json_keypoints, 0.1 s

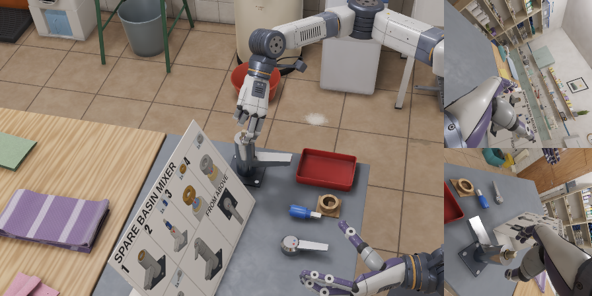R 616 -258 173, 39 -1 -92, 6 100 1, 71, tips 15 3 124, 24 90 125, 6 89 126, -10 41 66, -21 39 60. L 520 233 337, 72 -67 15, -69 -70 18, 96, tips 15 12 123, 21 -106 124, 4 -106 125, -13 -107 122, -28 -104 102. Camera 685 781 1218, 0 -68 -73, -99 8 -7
{"right": {"points": [569.5, -256.1, 283.6, 613.5, -303.3, 172.6, 619.3, -212.4, 173.6], "thumb": [15.2, 3.5, 124.4], "index": [23.8, 89.7, 125.4], "middle": [6.3, 89.4, 125.6], "ring": [-9.8, 40.5, 66.0], "little": [-21.2, 39.4, 59.6]}, "left": {"points": [433.3, 313.7, 318.5, 480.0, 192.2, 347.1, 560.1, 273.5, 326.1], "thumb": [15.0, 12.0, 123.1], "index": [21.1, -105.6, 124.2], "middle": [4.0, -106.2, 125.3], "ring": [-12.6, -106.9, 121.5], "little": [-28.2, -104.4, 102.2]}}

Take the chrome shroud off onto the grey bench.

{"right": {"points": [571.6, -258.4, 256.4, 614.9, -306.4, 145.5, 620.7, -215.4, 145.9], "thumb": [15.3, 4.0, 124.4], "index": [23.7, 89.5, 125.3], "middle": [6.3, 89.8, 125.6], "ring": [-9.9, 40.2, 65.3], "little": [-20.9, 39.4, 59.6]}, "left": {"points": [433.3, 314.1, 318.5, 480.0, 192.6, 347.2, 560.1, 273.8, 326.2]}}
